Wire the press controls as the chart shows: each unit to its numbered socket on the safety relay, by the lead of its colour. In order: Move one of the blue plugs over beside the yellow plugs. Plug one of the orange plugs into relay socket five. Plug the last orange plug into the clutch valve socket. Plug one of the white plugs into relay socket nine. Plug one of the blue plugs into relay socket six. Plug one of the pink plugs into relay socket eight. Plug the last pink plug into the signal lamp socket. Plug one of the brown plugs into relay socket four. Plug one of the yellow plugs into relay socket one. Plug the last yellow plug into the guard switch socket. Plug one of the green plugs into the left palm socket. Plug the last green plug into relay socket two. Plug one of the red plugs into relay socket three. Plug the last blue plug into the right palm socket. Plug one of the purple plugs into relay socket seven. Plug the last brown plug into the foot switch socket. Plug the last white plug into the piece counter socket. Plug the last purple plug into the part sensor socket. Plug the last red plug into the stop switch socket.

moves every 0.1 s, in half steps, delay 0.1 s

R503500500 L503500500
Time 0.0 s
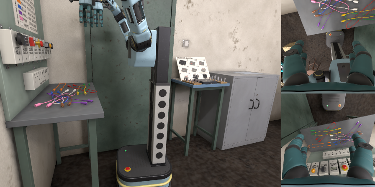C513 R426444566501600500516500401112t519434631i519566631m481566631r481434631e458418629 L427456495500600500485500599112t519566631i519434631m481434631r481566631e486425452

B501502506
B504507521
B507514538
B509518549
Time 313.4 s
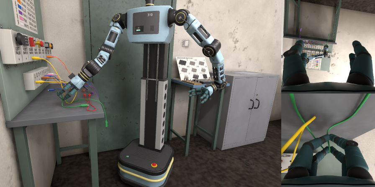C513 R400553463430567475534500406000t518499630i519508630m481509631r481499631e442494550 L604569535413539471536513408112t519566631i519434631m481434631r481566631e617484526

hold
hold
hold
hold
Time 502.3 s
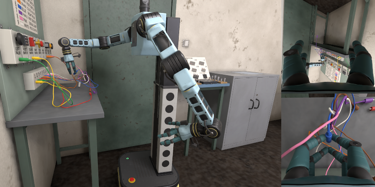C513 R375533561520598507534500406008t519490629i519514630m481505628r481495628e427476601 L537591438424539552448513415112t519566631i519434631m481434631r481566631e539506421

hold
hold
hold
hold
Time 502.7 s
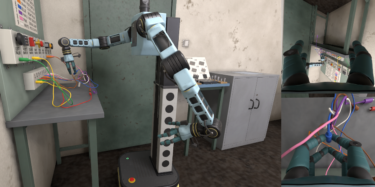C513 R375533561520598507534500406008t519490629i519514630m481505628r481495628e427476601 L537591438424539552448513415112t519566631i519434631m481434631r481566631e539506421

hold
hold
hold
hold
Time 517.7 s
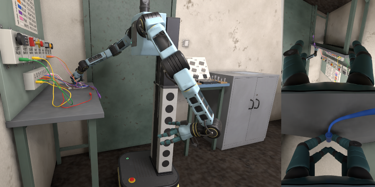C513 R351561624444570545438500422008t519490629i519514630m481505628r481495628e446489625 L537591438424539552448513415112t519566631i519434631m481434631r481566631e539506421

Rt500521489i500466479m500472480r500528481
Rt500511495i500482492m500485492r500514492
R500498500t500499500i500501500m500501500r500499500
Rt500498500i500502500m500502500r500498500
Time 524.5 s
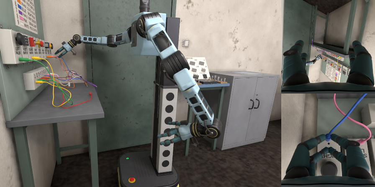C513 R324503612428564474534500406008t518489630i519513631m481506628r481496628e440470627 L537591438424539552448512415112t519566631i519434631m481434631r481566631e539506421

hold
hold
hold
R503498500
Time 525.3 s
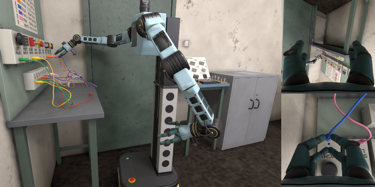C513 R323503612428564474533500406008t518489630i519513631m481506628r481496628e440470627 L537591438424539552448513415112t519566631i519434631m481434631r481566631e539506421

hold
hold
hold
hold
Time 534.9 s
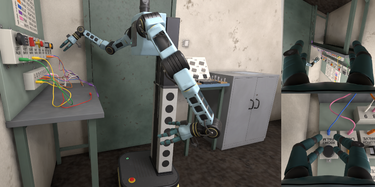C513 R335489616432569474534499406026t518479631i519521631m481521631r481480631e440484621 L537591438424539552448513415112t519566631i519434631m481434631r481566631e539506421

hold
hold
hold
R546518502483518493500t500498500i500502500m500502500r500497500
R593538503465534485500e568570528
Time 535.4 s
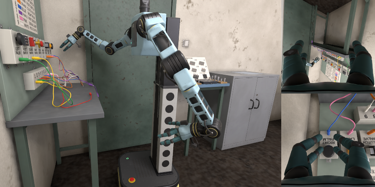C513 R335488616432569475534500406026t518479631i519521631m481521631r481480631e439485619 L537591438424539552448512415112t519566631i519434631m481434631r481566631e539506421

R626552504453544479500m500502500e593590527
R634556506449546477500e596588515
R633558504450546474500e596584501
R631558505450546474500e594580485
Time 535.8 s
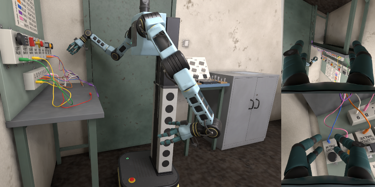C513 R353496617433570474510474404029t518477631i519523631m481523631r481477631e453499624 L537591438424539552448512415112t519566631i519434631m481434631r481566631e539506421

R630560504450546474500e594578470
R628566505449548473500e595574458
R624574506448550471500e591568445
R617584506445554468500
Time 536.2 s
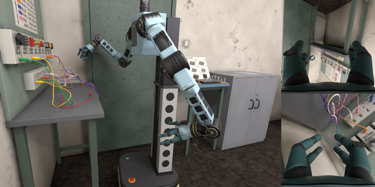C513 R376507618435571472478447418029t518477631i519523631m481523631r481477631e471514619 L537591438424539552448512415112t519566631i519434631m481434631r481566631e539506421

R607594503443556464500
R600602500442558463500
R596606501442560463500
R594610502442560463500
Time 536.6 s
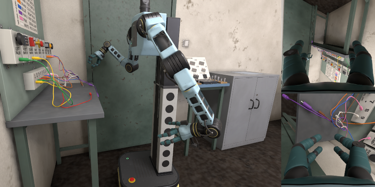C513 R396522618439573469443433453029t518477631i519523631m481523631r481477631e486524607 L538591438424539552448512415112t519566631i519434631m481434631r481566631e539506421

R593610500442560463500
R592612499442560463500e553510416
R582614498443560462500e538506419
R568616496445560463500
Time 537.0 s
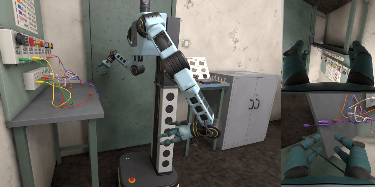C513 R413542619443574465420440503029t518477631i519523631m481523631r481477631e498527592 L538591438424539552448512415112t519566631i519434631m481434631r481566631e539506421

R545616490450556464500
R524610485454550466500
R506606484461546469500
R496604483464546469500
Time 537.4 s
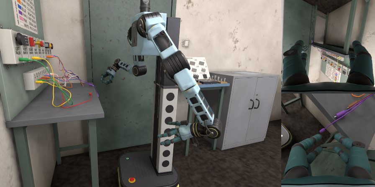C513 R422562617446574460419465547030t518477631i519523631m481523631r481477631e501528581 L538591438424539552448512415112t519566631i519434631m481434631r481566631e539506421

R493604483465544471500
R492596481466542473500
R494566487477528482500
R497532495490514490500
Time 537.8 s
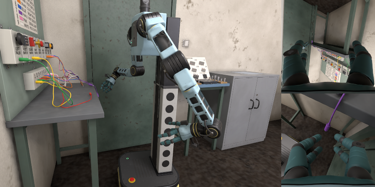C513 R422580614448574458432493573030t518477631i519523631m481523631r481477631e496528578 L538591438424539552448513415112t519566631i519434631m481434631r481566631e539506421

hold
hold
R500500500
hold
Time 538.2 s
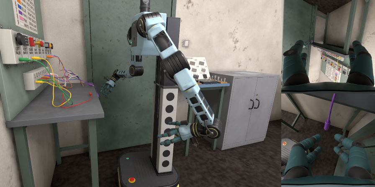C513 R421584613448574458436500577030t518477631i519523631m481523631r481477631e495528577 L538591438424539552448512415112t519566631i519434631m481434631r481566631e539506421

hold
R498500501
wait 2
R488506494495500489500t500502500i500496499m500496499r500504499
R477510485491500477500t500510497i500483494m500483495r500517495
R471512479488498469500t500503500i500494499m500494499r500506499
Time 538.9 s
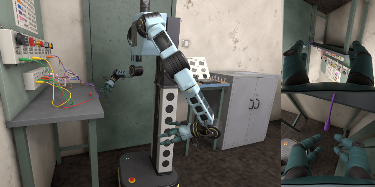C513 R420585612451575456436503577027t518478631i519521631m481521631r481478631e494528577 L538591438424539552448512415112t519566631i519434631m481434631r481566631e539506421

R469510478488498469500t500512496i500481493m500481493r500519493
R473508480491498477500t500497502i500507503m500507503r500494503
R478506483495500486500m500508503
R482504485
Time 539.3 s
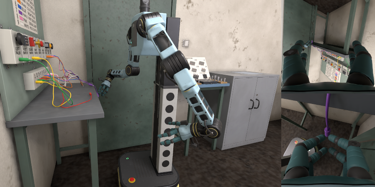C513 R415587608464579451437519576010t518485629i519511628m481511628r481489628e487528581 L537591438424539552448513415112t519566631i519434631m481434631r481566631e539506421

R485502489
R490500493r500497500
R495500496m500501500
hold
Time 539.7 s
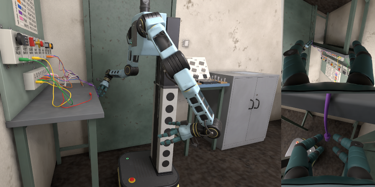C513 R413587606465580451438520576023t518481631i519519631m481520631r481480631e485528581 L537591438424539552448513415112t519566631i519434631m481434631r481566631e539506421

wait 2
R501500502t500505500i500495500m500495500r500510500
R503500500
Rt500505500i500495500m500495500r500505500e495500493
Rt500505500i500495500m500495500r500504500
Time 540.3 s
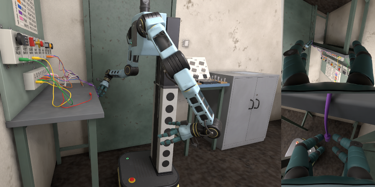C513 R413587606465580451438520576017t518484631i519517631m481517631r481486631e485528581 L537591438424539552448513415112t519566631i519434631m481434631r481566631e539506421

Rt500505500i500495500m500495500
Rt500505498i500491497m500492497r500509497
Rt500514493i500477488m500479489r500522489
Rt500521488i500467480m500471482r500530481
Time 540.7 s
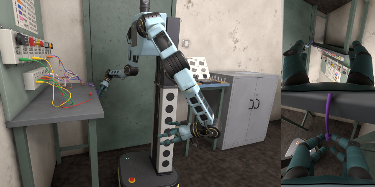C513 R413587606465580451438520576010t518487631i519514632m481510630r481492630e484528580 L537591438424539552448513415112t519566631i519434631m481434631r481566631e539506421

Rt500518490i500472483m500479487r500521486
R501496502t500518491i500472484m500479488r500521487
R507474503i500471483m500479487
R510446503501498502500t501519491i500469482m500477486r500523486
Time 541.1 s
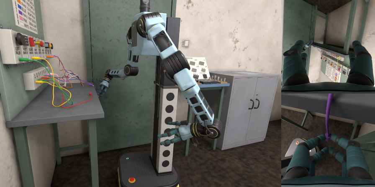C513 R413587606465580451438520576008t518489630i519513631m481507628r481496628e484528580 L537591438424539552448513415112t519566631i519434631m481434631r481566631e539506421

R508420501510488515500
R503402500521476529500
R496390498530464542500
R492384496537456552500e548500503
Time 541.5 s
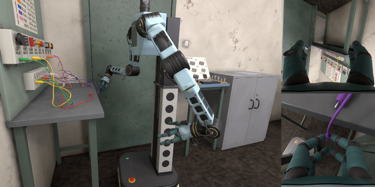C513 R414575606462580453432510573008t519489630i519512631m481507628r481496628e488528578 L537591438424539552448512415112t519566631i519434631m481434631r481566631e539506421

R485384489542450556500t499518491i500470483m500478487r500522486e554498518
R480390482545444557500
R473398472549438551500
R469408466552434546500
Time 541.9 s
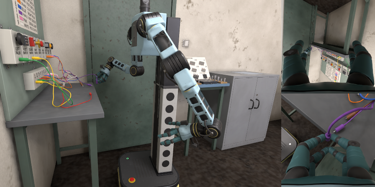C513 R412555605449577461417470548008t518489630i519512631m481507628r481497628e497528579 L538591438424539552448513415112t519566631i519434631m481434631r481566631e539506421

R464416459557430543500
R463420458559430542500i500471483r500521486
R462424453560430543500
R461428452559430542500e484496550
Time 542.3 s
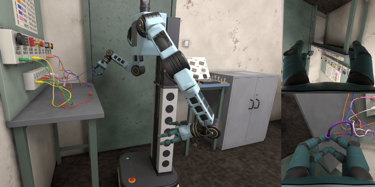C513 R406539598445575465420440496008t518489630i519512631m481507628r481496628e499528587 L538591438424539552448513415112t519566631i519434631m481434631r481566631e539506421

R458438444560432541500
R455448436562432539500
R451460427564432538500
R448470419564434538500
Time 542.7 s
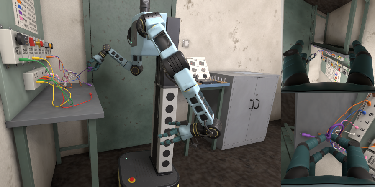C513 R398527588440574469450435443008t518489630i519513631m481507628r481496628e495527597 L538591438424539552448513415112t519566631i519434631m481434631r481566631e539506421

R447478415565434537500
R446480413565434537500e437482542
R444486417561438535500e431480534
R437492422556444534500e427480522
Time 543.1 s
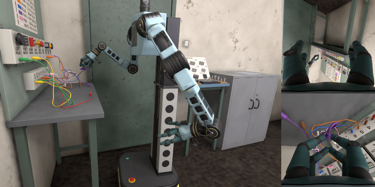C513 R388523573436572473494460408008t518489630i519513631m481507628r481496628e485524606 L538591438424539552448513415112t519566631i519434631m481434631r481566631e539506421

R429504428541458527500e428484502
R423514432527474520500e430490481
R416522437516484516500e433494464
R413526439512488514500e437494456
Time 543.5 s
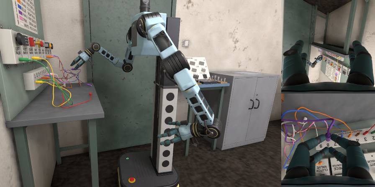C513 R376523560432568475525489404008t518489630i519513631m481507628r481496628e472521607 L537591438424539552448513415112t519566631i519434631m481434631r481566631e539506421

R414530441511490512500
R416530447509492513500
R426532457506494508500
R439532469t501517492
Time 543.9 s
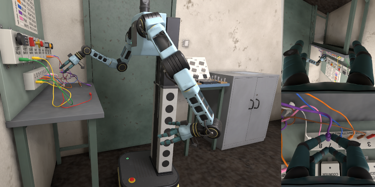C513 R360528549429565475532499405008t518489630i519513631m481507628r481496628e461519599 L537591438424539552448513415112t519566631i519434631m481434631r481566631e539506421

R446534479500500503500
R451532483
R468522489
hold
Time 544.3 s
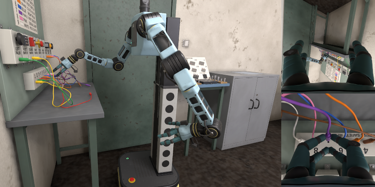C513 R350534544428564475534501406008t519489630i519512631m481507628r481496628e454517594 L537591438424539552448513415112t519566631i519434631m481434631r481566631e539506421

R497502500
hold
hold
hold
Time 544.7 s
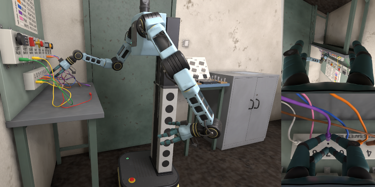C513 R348536543427564475533501406008t519489630i519512631m481507628r481496628e453517592 L537591438424539552448513415112t519566631i519434631m481434631r481566631e539506421

hold
R502498503
hold
hold
hold
hold
hold
hold
hold
Ri501470482
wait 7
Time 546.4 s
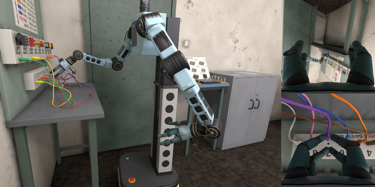C513 R348536543427564475533501406008t519489630i519512631m481507628r481496628e453517592 L537591438424539552448513415112t519566631i519434631m481434631r481566631e539506421

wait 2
Rt499517492i501470482
Ri501470482
Ri501470482
Ri501470482
Ri501470482
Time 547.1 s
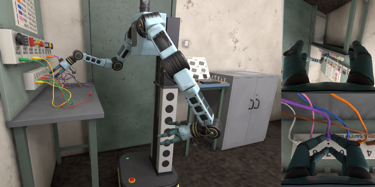C513 R348536543427564475533501406008t518489630i519512631m481507628r481496628e453517592 L537591438424539552448513415112t519566631i519434631m481434631r481566631e539506421

Ri501470482
Ri501470482
Ri501470482
Ri501470482
Ri501470482
Ri501470482
Ri501470482
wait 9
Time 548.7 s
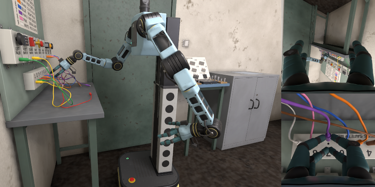C513 R348536543427564475533501406008t518489630i519512631m481507628r481496628e453517592 L537591438424539552448513415112t519566631i519434631m481434631r481566631e539506421

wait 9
Rt501516493i501470481
hold
R508500504
R520504508499498498500
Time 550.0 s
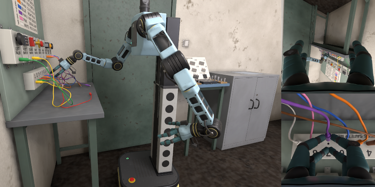C513 R348536543427564475533501406008t518488630i519512630m481507628r481496628e453517592 L537591438424539552448513415112t519566631i519434631m481434631r481566631e539506421

R525504512i501471483m500479488r500520487
hold
hold
R504500502
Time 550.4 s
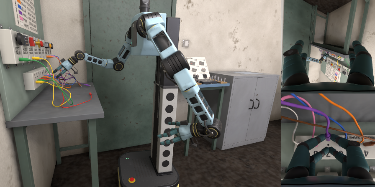C513 R351537544428564474534500406008t519488631i519512630m481507628r481496628e456518595 L537591438424539552448513415112t519566631i519434631m481434631r481566631e539506421

Ri501472484r500520488
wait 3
Rt500516493i501473484m500480489r500519488
hold
hold
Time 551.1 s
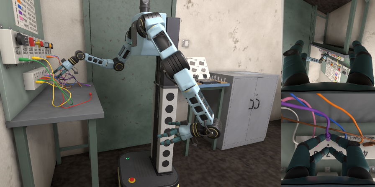C513 R351537544428564474534500406008t519488631i519512630m481507629r481496628e456518595 L537591438424539552448513415112t519566631i519434631m481434631r481566631e539506421

hold
Ri501473485m500481489
Ri501473485
Ri501474485
R494496499i501474485
R484494494i501474485
R481492494i501474485r500518489
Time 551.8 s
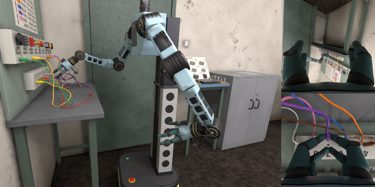C513 R351537544428564474534500406008t519488631i519512630m481507629r481496628e456518595 L537591438424539552448513415112t519566631i519434631m481434631r481566631e539506421

R488494496498502501500i501474485
Ri501474485
Ri501474485
R501498502i502474485
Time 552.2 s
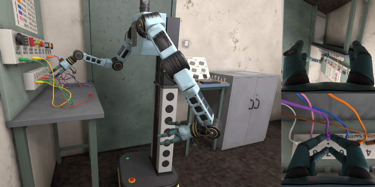C513 R348536543428564474533500406008t519488631i519512630m481507629r481496629e454517593 L537591438424539552448513415112t519566631i519434631m481434631r481566631e539506421

Ri502474485
Ri502474485
Ri502474485
Ri502474485
Ri502474485
Ri502474485
Ri502474485
Ri502474485
Ri502474485
R501498502i502474485
R493492500499500506500i502474486
R483486497497502510500i502474486
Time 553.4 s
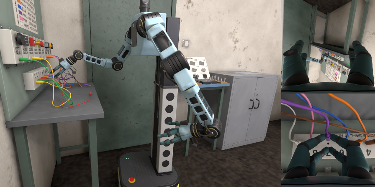C513 R348536543428564474533500406008t519488631i519512630m481507629r481496629e454517593 L537591438424539552448513415112t519566631i519434631m481434631r481566631e539506421

R478486493i502474485
R478492493i502474486
Ri502474486
R494498499i502474486
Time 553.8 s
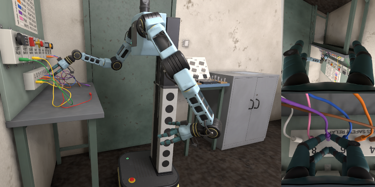C513 R344534542425561474532500405008t519488631i519512630m481507629r481496629e452516591 L537591438424539552448513415112t519566631i519434631m481434631r481566631e539506421

Ri502474486
Ri502474486
Ri502474486
Ri502474486
Ri502474486
R498498501i503474486
R493498500i503474486
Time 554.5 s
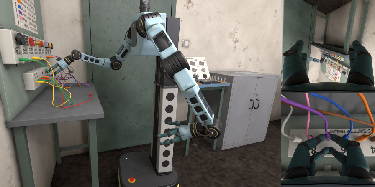C513 R344534542425561474532500405008t519488631i519512630m481507629r481496629e451515591 L537591438424539552448513415112t519566631i519434631m481434631r481566631e539506421

R489498498i503474486
R489498498500500503500i503474486
R494498499497500510500i503475486
R498498501494500519500t499516493i503475486
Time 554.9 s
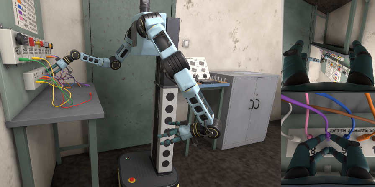C513 R342534541424560474533500405008t519488631i519512630m481507629r481496629e450515590 L537591438424539552448513415112t519566631i519434631m481434631r481566631e539506421

R500500503492500520500i503474486
R501498502493500517500i503474486
R497498500495500513500i503474486
R494498499i503475486
